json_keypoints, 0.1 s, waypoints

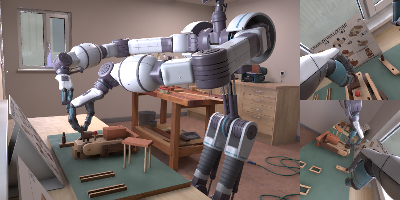R 761 -258 183, 0 1 -100, 17 99 1, 12, tips 21 35 153, 23 81 155, 9 54 93. L 756 -1 148, 3 1 -100, -100 -3 -3, 3, tips 22 -45 153, 34 -67 155, 9 -70 154. Base. Camera 1010 1079 437, -46 -87 -15, -89 46 3
{"right": {"points": [761.5, -259.1, 303.4, 758.8, -274.0, 183.3, 764.1, -242.7, 183.5], "thumb": [21.4, 35.3, 153.2], "index": [23.2, 80.6, 154.9], "middle": [8.9, 54.0, 92.6]}, "left": {"points": [752.3, -1.8, 268.1, 743.9, -1.5, 147.8, 767.2, -0.8, 148.5], "thumb": [21.6, -44.7, 152.9], "index": [34.0, -67.4, 154.9], "middle": [9.3, -69.6, 154.3]}, "base": [0.0, 0.0, 0.000]}

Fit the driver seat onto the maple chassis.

{"right": {"points": [761.9, -259.3, 302.9, 758.4, -274.0, 182.8, 764.0, -243.0, 183.0], "thumb": [21.5, 34.6, 153.2], "index": [23.2, 79.9, 154.9], "middle": [8.9, 53.1, 91.0]}, "left": {"points": [752.0, -1.4, 267.8, 745.5, -1.4, 147.6, 765.5, -0.5, 148.2], "thumb": [22.6, -49.8, 151.9], "index": [32.4, -63.3, 153.6], "middle": [8.5, -67.5, 153.4]}, "base": [-0.2, 0.2, 0.000]}
